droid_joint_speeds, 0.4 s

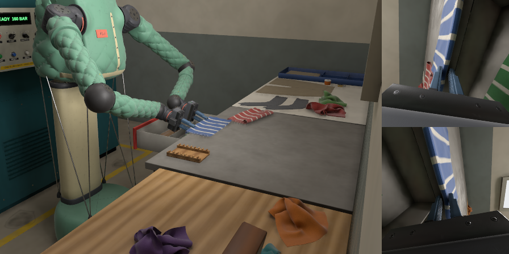R joints 60 25 -112 114 -22 -91 18, 648 40 804, 95 6 -31, 31 2 95, 17. L joints 26 52 -73 123 -36 -65 3, 636 198 804, 95 -3 -31, -31 1 -95, 17. Torso joints 755. Base. Camera 1506 -1450 1393, -48 82 -32, 86 51 2

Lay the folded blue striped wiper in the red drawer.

[0.01, 0.00, 0.01, 0.00, 0.00, 0.00, -0.01, 0.98, 0.01, 0.00, 0.01, 0.01, 0.00, 0.00, -0.01, 0.98, 0.000, 0.000, 0.000, 0.000]
